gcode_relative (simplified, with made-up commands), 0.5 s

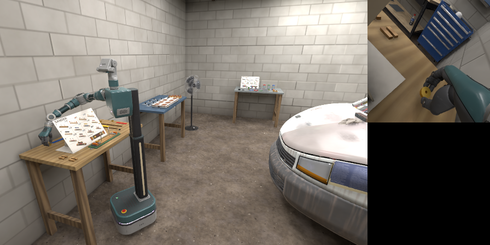R 576 -258 49, -1 1 -100, 62 78 1, 19, tips 15 29 124, 24 64 125, 6 62 125, -10 41 57, -22 41 52. Base. Camera 492 1627 768, -53 -78 -33, -82 57 0

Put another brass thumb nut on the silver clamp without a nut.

G91 G1 X5.1 Y-2.1 Z96.8 A0.0 B0.0 C0.0 S4.2
M100 (thumb) 0.0 2.2 -0.1
M100 (index) -0.9 -1.1 -0.1
M100 (middle) 0.3 -1.6 -1.1
M100 (ring) -0.9 2.1 -0.9
M100 (little) -0.5 1.4 -1.4
